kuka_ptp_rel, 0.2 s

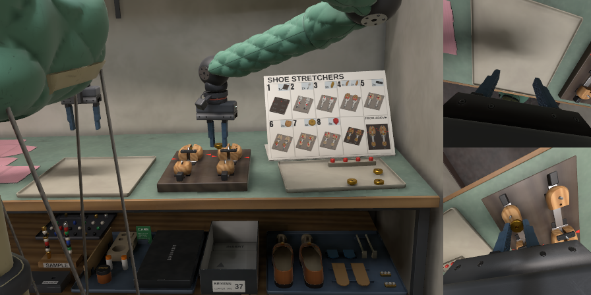R joints 68 35 -101 101 66 -71 -117, 692 -94 126, 1 0 -100, -14 99 0, 26. L joints 46 60 -72 114 62 -79 70, 626 326 173, 0 0 -100, 30 -95 0, 70. Torso joints 945. Base. Camera -509 -623 507, 88 38 -29, 38 -92 -5

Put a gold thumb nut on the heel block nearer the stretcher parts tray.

R: PTP_REL {A1 1.42, A2 -3.68, A3 -2.39, A4 0.23, A5 0.85, A6 0.52, A7 -12.69}
R: GRIP(0.0)
